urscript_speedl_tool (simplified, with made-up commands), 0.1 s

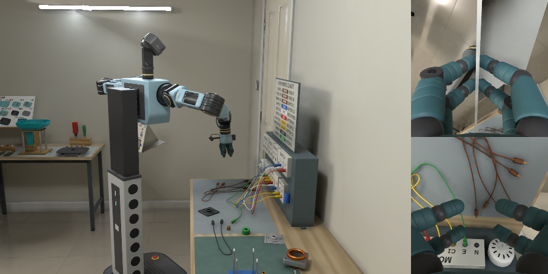R 120 519 1923, 7 100 1, -13 0 99, 31, tips 19 -23 109, 19 24 109, -19 24 109, -19 -24 109. L -468 352 2548, -20 97 -15, 78 25 58, 0, tips 19 4 129, 19 -9 129, -19 -9 130, -19 3 129. Base. Camera 713, 0 21 98, 100 -1 0

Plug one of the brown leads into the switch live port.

right: speedl(in_tool([-0.002, 0.010, 0.000, 0.03, 0.01, 0.00]), a=5)
right: rq_move(184)
right: set_thumb([0.000, 0.000, 0.000])
right: set_index([0.000, 0.000, 0.000])
right: set_middle([0.000, 0.000, 0.000])
right: set_ring([0.000, 0.000, 0.000])
left: speedl(in_tool([0.010, 0.009, 0.004, 0.02, -0.02, 0.00]), a=5)
left: rq_move(255)
left: set_thumb([0.000, 0.000, 0.000])
left: set_index([0.000, 0.000, 0.000])
left: set_middle([0.000, 0.000, 0.000])
left: set_ring([0.000, 0.000, 0.000])
set_base([0.000, 0.000, 0.00])
